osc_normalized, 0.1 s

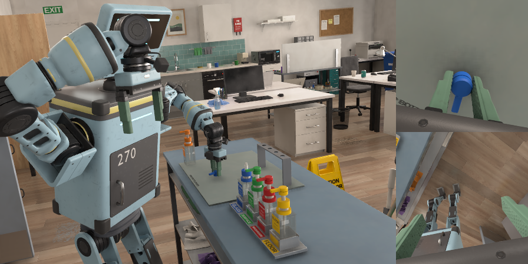R 361 -269 1335, 0 0 -100, 0 -100 0, 110. L 140 497 889, 0 0 -100, 91 -41 0, 27. Base. Camera 886 -922 1515, -49 84 -25, 87 48 -9

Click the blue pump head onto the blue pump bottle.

[0.000, 0.000, 0.000, 0.000, 0.000, 0.000, -1.00, 0.103, -0.048, 0.074, -0.001, -0.002, -0.022, 0.98, 0.000, 0.000, 0.000]
